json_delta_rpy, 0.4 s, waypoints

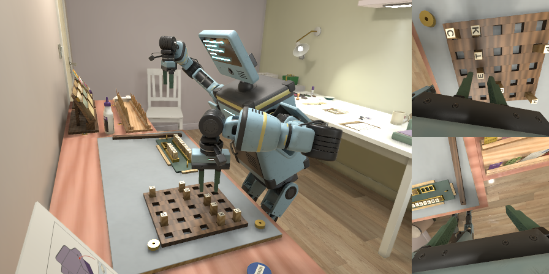R 365 -350 1257, 0 0 -100, 0 -100 0, 110. L 449 416 1072, 0 0 -100, 95 -33 0, 33. Base. Camera 761 1087 1509, -38 -86 -35, -92 39 4

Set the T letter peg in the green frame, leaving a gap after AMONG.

{"right": {"position": {"x": 0.1, "y": 0.3, "z": 0.1}}, "left": {"position": {"x": -0.7, "y": 44.5, "z": -9.2}, "rotation": {"roll": 0.5, "pitch": 0.2, "yaw": 16.7}}, "base": {"forward": -0.1, "left": 0.2, "turn_left": 0.0}}
